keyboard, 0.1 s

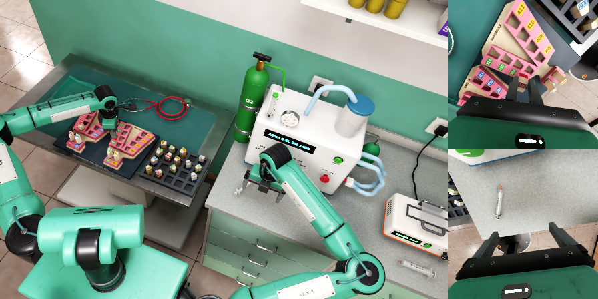R 235 992 542, 0 100 0, 93 0 -37, 110. L -335 1142 867, 0 100 -1, 8 -1 -100, 22. Camera 1248, 9 81 58, 99 -11 0

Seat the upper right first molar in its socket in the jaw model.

L> a20 r1 w13 q9 x5
